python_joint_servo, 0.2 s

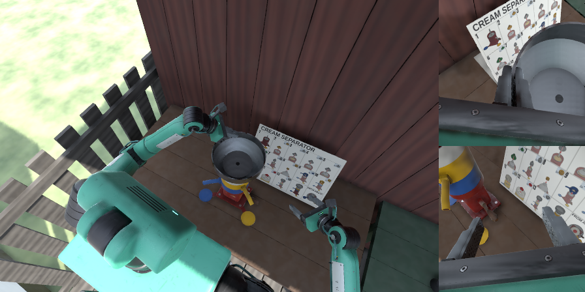R joints -6 52 3 123 -96 59 -34, 495 -291 290, 47 67 -57, 82 -57 -1, 80. L joints 41 26 -33 121 -131 84 8, 585 62 397, 49 -56 -67, -75 -66 -1, 3. Torso joints 725. Base. Camera 66 -189 1227, 45 28 -85, 51 -86 -2
right.servo_j([-0.110, 0.900, 0.060, 2.152, -1.678, 1.035, -0.597])
right.gripper.move(0.080)
left.servo_j([0.711, 0.454, -0.578, 2.111, -2.280, 1.466, 0.137])
left.gripper.move(0.003)
torso.move(0.725)
base.move(0.000, 0.000, 0.000)

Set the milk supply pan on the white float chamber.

right.servo_j([-0.110, 0.898, 0.057, 2.155, -1.683, 1.033, -0.593])
left.servo_j([0.706, 0.457, -0.566, 2.107, -2.262, 1.462, 0.136])
left.gripper.move(0.000)
